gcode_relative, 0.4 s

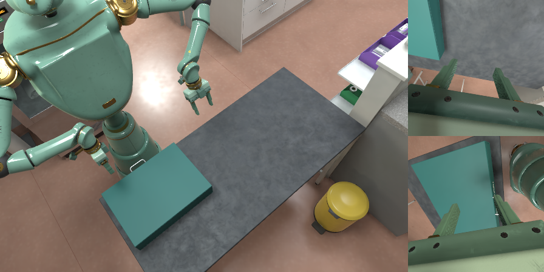R 285 -157 257, 29 0 -96, -96 0 -29, 66. L 346 335 302, 38 0 -93, 1 100 0, 69. Base. Camera 1017 -96 1398, -43 26 -86, 62 78 -8

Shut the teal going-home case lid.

T1 G91 G1 X5.9 Y-13.9 Z12.7 A-0.3 B1.6 C-0.3 S65.6
